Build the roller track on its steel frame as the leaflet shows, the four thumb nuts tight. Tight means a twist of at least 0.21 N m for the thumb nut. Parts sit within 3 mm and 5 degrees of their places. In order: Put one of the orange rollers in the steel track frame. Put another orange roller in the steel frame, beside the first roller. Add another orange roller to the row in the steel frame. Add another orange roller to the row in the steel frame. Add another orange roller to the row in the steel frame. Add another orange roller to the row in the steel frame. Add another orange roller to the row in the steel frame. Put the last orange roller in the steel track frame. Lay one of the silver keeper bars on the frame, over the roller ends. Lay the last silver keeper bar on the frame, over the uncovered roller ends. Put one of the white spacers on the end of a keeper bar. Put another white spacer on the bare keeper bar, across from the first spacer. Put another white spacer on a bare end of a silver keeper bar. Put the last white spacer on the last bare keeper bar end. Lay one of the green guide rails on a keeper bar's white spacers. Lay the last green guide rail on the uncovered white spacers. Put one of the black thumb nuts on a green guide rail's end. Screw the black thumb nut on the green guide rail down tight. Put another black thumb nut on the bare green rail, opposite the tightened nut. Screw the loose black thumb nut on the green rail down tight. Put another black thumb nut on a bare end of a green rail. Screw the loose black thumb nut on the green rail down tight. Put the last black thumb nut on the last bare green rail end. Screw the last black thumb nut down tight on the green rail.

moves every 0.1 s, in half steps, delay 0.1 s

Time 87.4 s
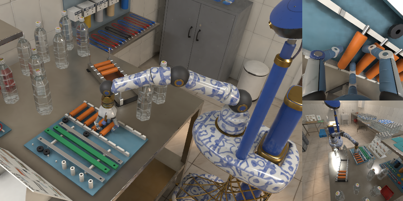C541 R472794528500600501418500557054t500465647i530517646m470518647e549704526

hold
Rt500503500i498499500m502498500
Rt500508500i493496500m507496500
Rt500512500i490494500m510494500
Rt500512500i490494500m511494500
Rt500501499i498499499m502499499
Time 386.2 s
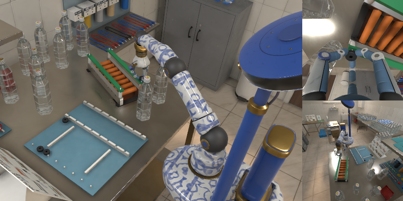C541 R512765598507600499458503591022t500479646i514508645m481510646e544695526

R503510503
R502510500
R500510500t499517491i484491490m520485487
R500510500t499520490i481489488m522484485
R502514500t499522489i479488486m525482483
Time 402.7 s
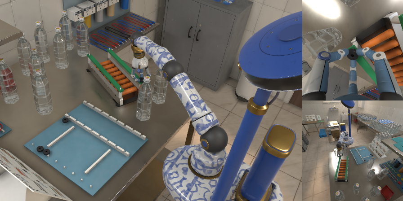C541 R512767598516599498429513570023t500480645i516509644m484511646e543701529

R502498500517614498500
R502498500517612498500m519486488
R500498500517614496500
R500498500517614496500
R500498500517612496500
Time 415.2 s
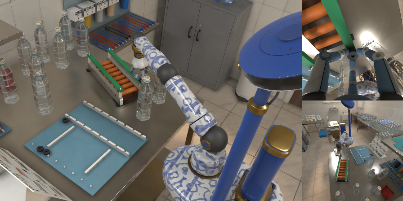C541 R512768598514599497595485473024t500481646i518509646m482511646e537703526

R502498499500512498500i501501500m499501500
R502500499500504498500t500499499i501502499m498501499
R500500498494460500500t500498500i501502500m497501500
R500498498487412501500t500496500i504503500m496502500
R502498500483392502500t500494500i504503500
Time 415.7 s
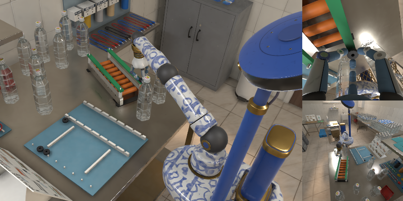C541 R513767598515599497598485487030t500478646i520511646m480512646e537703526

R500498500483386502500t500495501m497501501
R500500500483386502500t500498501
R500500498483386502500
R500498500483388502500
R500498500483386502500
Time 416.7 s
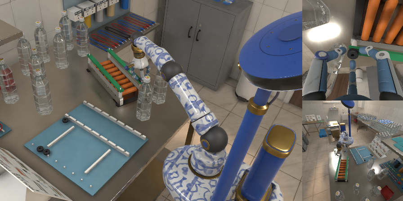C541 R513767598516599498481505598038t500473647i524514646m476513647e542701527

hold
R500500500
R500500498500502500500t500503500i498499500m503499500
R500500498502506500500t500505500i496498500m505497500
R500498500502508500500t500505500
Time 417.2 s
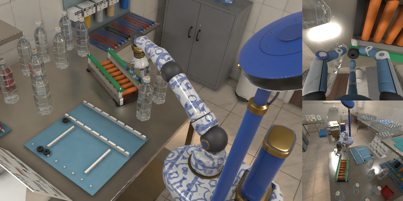C541 R513767598516599498482505598034t500476647i522513646m479512647e542701527

R500500500502510500500t500505500i496498500m505497500
R500504500502516499500i496498500
R500502500506542500500t500502499i498499499m503498498
R500502500511570499500t500506497i492496496m509495495
R500502500513584499500t500510495i487493493m514492492
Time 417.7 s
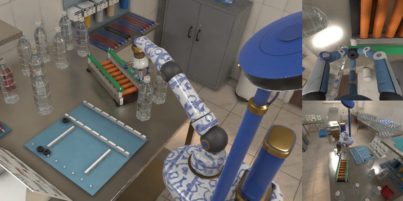C541 R513767598516599498506501600026t500480646i519511646m482510646e541701527

R498500500513586499500t500512494i484492492m515491492
R498498500513588499500t500516493i480489489m519488489
R500498502513588499500t500517491i477488486m522486486
R500498502513586497500t500517491i477487486m523486485
R500498502513586497500m522487486
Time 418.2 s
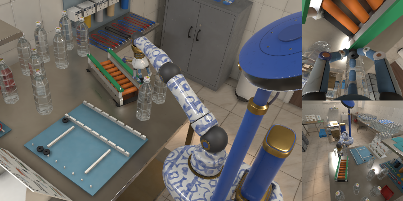C541 R513768598515599497576490564022t500482645i518510645m484509645e540702527

R500498502515588498500
R501498502515586498500
R501498502515588498500
R501498502513582499500t500516493i475488485m520485487
R503498503509550498500
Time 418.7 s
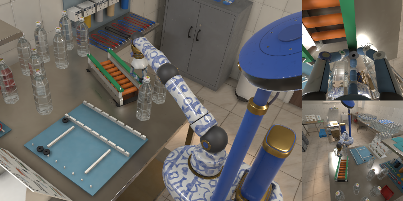C541 R512768597515599497598485489022t500483645i520509646m486511645e538703526

R503498503502518499500
Rt500515493i475489485m518485488
hold
R504498501502500499500t500511495i481492490m513489492
R504496501502504499500t500504499i493497498m505496498
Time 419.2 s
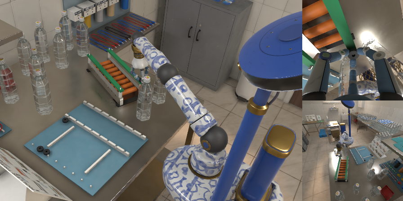C541 R512768598514599496595485474022t500482645i519510646m485510645e538703526

R504496501502510499500t500499500i501500500m500501500
R503496503502512499500t500499500i501501500m499501500
Rt500499499i501501499m498500499
R503500503494464499500t500499499i501501499m498500499e498508500
R502500500488418499500t500496500i503502500m495502500
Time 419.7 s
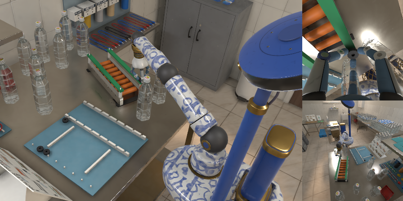C541 R513767598515599497594485470028t500479646i521510646m483512646e537703526

R500500500485398500500t500494500i503503500m494503500
R502498500485394502500t500495501m495503501
R502498500485392502500m497501501
R500498498483392502500
R500500498483394502500
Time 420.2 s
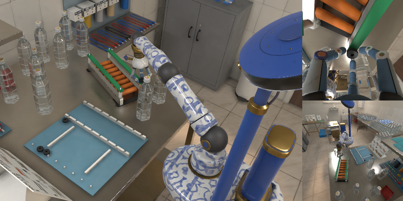C541 R513767598516599497579489561039t500473646i524513646m476514646e538702526

R500500500485400502500
R500500500491438502500
R500500500496478499500
hold
R500500500500500500500
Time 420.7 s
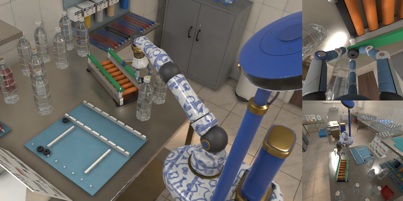C541 R513767598516599497533497595039t500473646i524513646m476514646e540702527

hold
hold
R500498500500504500500t500502500i498499500m502499500
R500498500502510500500t500504500i496498500m504497500
R500500500502512500500t500504500
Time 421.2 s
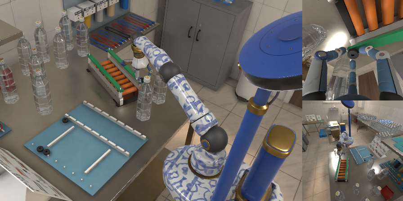C541 R513767598516599497534497594037t500474646i523513646m477514647e540702527

R500502500502510500500t500504500i496498500m504497500
R500504500502510499500t500504500i496498500m504498500
R500502500502510499500t500502500i498499500m502499500
R500500500500510500500t500505498i493496497m507496497
R500500500502514500500t500511495i485492492m515492492
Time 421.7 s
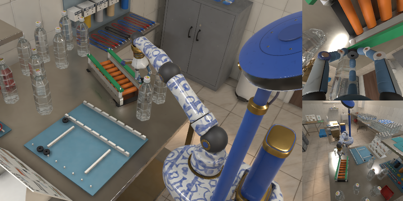C541 R513767598516599498544495590027t500479646i519511647m482511647e540702527

R500500500504528499500t500514493i481490489m518490489
R500500498506542500500t500513494i482491491m516490491
R500498500506550500500i481492491m516489491
R500498500508550500500t500514494i478492489m517487490
R500498500508550500500t500516492i475491486m519485487
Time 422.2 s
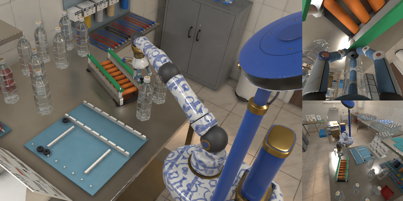C541 R513768598516599497571491570023t500481645i519508646m485511645e539702527

R500498500509552498500t500518491i473490484m522483485
R500498500507552498500i471490483m522483484
R500498500506550500500i471491484m521482485
R500498500506538500500i471493484m520482485
R500498500504524499500
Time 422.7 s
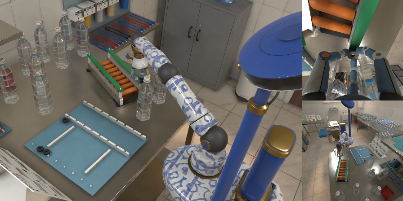C541 R513768598515599497595486530022t500482645i520507646m486512645e538703526

R500498500504518499500t500516492i471494484m518481486
R502498500504518499500i471495485
R500498500502518499500
R500500500498494500500i470496484m517480486
hold
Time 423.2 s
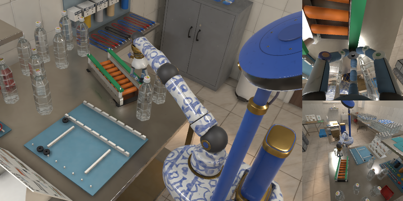C541 R513768598515599497597485518022t500482645i520507646m486512645e538703526

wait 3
Rt500508496i485495493m510491494
Rt500501500i499500500m501500500
Rt500499500i501501500m499500500
Rt500499500m498500500
Rt500498500i500501500m498500500
R500496500t500498500i501502500m498500500
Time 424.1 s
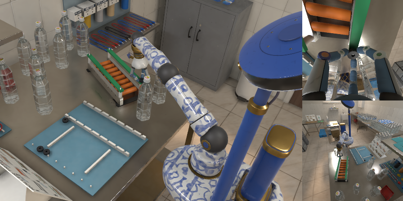C541 R513768598515599497596486523027t500480645i522508646m483513646e538703526

R500480500t500491500i506506500m492503500
R499466498500498500500t500492501i506507500
R487468484500486502500t500494501i504504500m493502501
R471474470497470503500i501502500
R456484454495448505500
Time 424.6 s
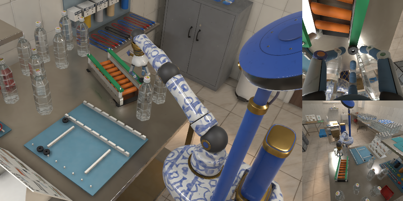C541 R512763597515599497595486527043t500471646i527515646m476515646e538701525

R448494445494432507500t500499500
R446498443494424509500
R449500448494422509500
R452502453494422507500
R452502453494420507500
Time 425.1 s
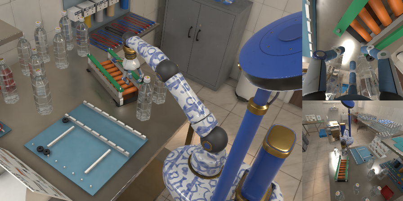C541 R497761582509600500557495582044t500470646i527515646m474515647e535689513

R455502451497418505500
R455504451499420506500
R453504451499422506500
R451504450499420506500
R448506445500422506500
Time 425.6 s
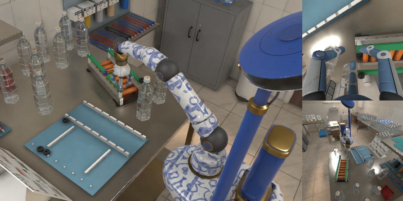C541 R485762571504600501494499600045t500470646i527515646m474515647e534685508

R448506445501432504500
R454506453501448502500
R465504466501466502500
R482502481500484502500
R495500495
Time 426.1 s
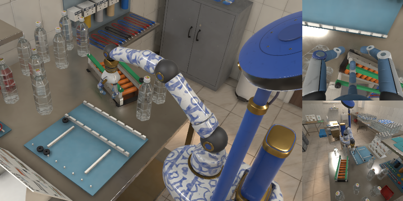C541 R472764558499600503442497582045t500470646i527515646m474515647e533683504

R500500500500500500500
hold
B500501500
B503509499
B507522496
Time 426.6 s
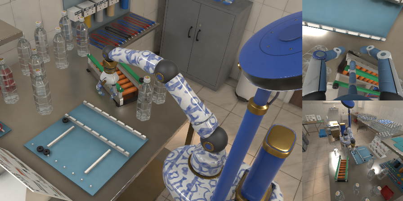C541 R471764557499600503441497580045t500470646i527515646m474515647e531683503

B512536494
B515547493
R498500500 B516551492
B515548492
B513540493
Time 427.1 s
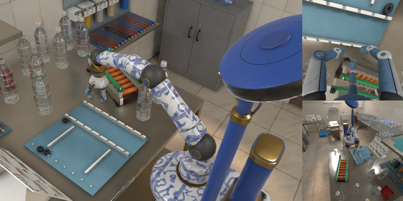C541 R457764547499600503442497582045t500470646i527515646m474515647e518683492

B508526496
B504512498
hold
hold
hold
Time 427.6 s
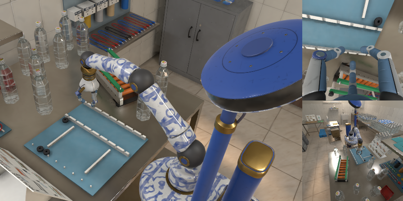C541 R449764542499600503444497583045t500470646i527515646m474515647e508683486

hold
hold
R498500500
R484506496500492500500
R465514491502482500500
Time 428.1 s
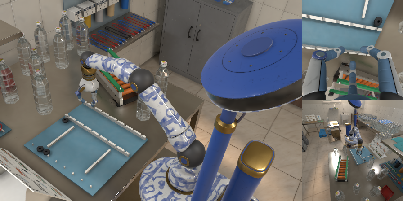C541 R449764542499600503443497582045t500470646i527515646m474515647e508684486

R439528487501466502500
R422536482503448503500
R412546480505434503500
R413552478507426504500
R418558481507430504500
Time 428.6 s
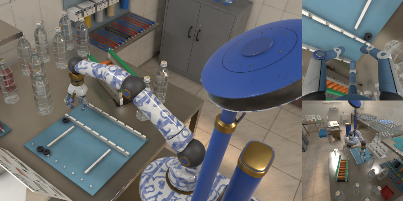C541 R433771538497600504417495556045t500470646i527515646m474515647e500696488

R428558484507440504500
R451552490506458501500
R475540494504476501500
R490520498501490502500
hold
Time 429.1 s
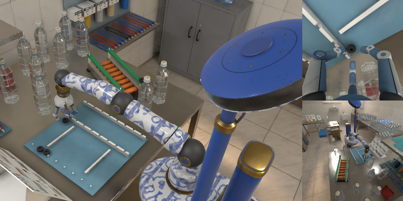C541 R417786535493600506401493512045t500470646i527515646m474515647e491717488

R500500502
hold
R500500500
hold
hold
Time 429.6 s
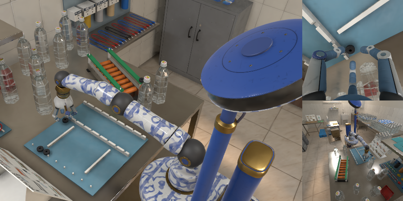C541 R417786535492600506401492511045t500470646i527515646m474515647e491717489

hold
R499512504t500501500i498499500m502499500
R500526508t500506498i491495497m509495497
R500532508t500501500i498499499m502498499
R499528504502500500500t500506498i492496497m508495497
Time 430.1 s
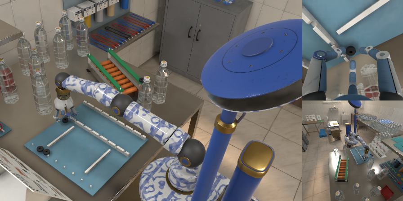C541 R417791536492600506401492511034t500473645i522512645m479512645e490721489

R500524500t500498502i503502502m496502502
R500520500t500498501
R500512500m495503502
hold
hold
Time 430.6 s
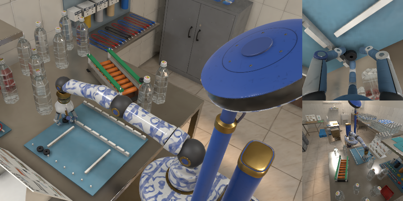C541 R417795536492599507401491511040t500471646i524514647m476514647e490721489

hold
Rt500505500i495497500m505497500
Rt500510500
Rt500504500i495497500m505497500
Rt500505500i495497500m505497500
Rt500503498i494497497m506496497
Rt500510496i488493494m513493494
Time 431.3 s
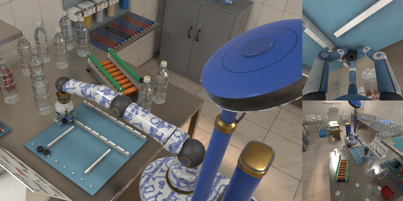C541 R417795536492599507401491511028t500478647i519511647m480511647e490721489

hold
Rt500511495i490494494m513491493
Rt500513494i487493493m515489491
Ri486492492m516488490
Rt500514493
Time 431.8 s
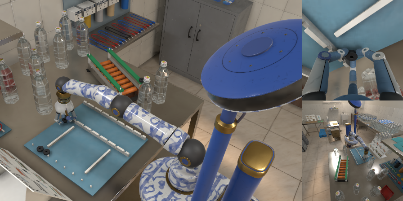C541 R417795536492599507401491511023t500480646i515509645m483511646e490721489

Ri486492492
Ri485492492m516488490
R500488500t500515493i485491491m517487490
R502468500
R516446510500502500500
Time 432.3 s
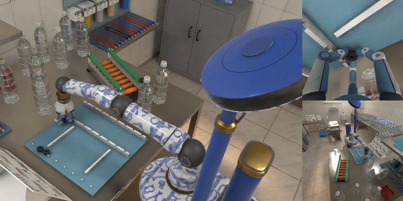C541 R417794536492599507401491511022t500480646i515509645m483511646e490721489

R541430527500504500500
R567424544500504500500t500516492i484490490m518486488
R589426556500506500500i484490491
R600436562499506498500t500518491i481489489m520484487
R605442568499508498500t500521489i479488486m523483484
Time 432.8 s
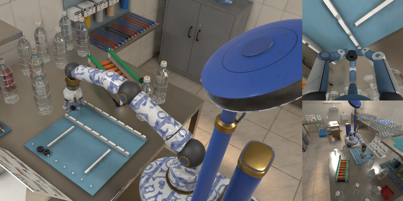C541 R432775546492599507402491515022t500480646i515509645m483511645e503697493

R606448568500508498500t500522488i478487485m524482483
R610450569500508500500
R610456569498508500500i479487486
R608460571499508498500t500519490i482488489m521484486
R606466570500506498500t500516492i486490492m517485489
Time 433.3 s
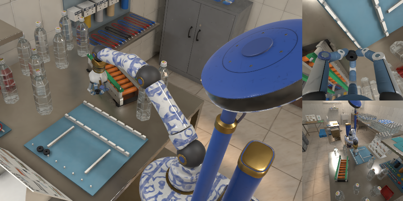C541 R461762564492599507403491522022t500480646i514509644m483510645e519685498

R606472568500506498500t500515493i487491493m516486490
R590484558
R564500541
R534508521500502500500
R512504509
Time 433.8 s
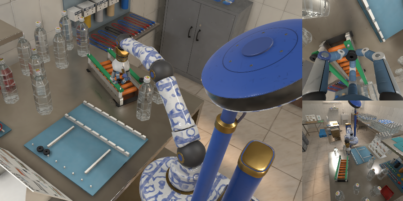C541 R483758578493599507404491525022t500479646i515509645m483510646e528684503

R503500503
R500500500500500498500
hold
hold
hold
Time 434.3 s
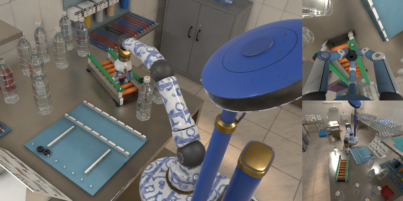C541 R485758579493599508404492526022t500479646i515509645m483510646e529684504

hold
R500502500
R500506498500500498500t500516492i487491493m515486490
R499510498
R497510497500500498500
R499510498499500498500
R499510498499500498500
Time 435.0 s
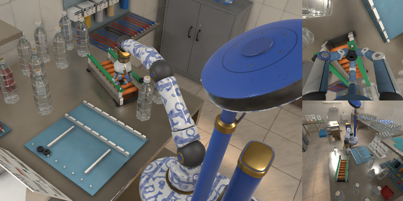C541 R485760579495600508404493526022t500479646i515508645m483510646e528684504

R499510498500500498500
R499510498501500496500
R499510498
R499510498500500498500
R500510498500500498500
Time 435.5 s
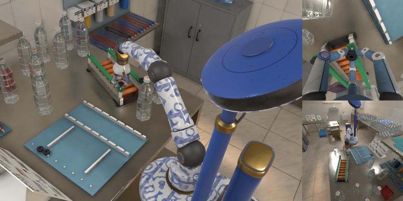C541 R484763578497600507404495526022t500479646i515508645m483510646e527686504

R500510500
R498510501499500498500
R497510503t500517492i488490493m515485490
R497510505
R499508504
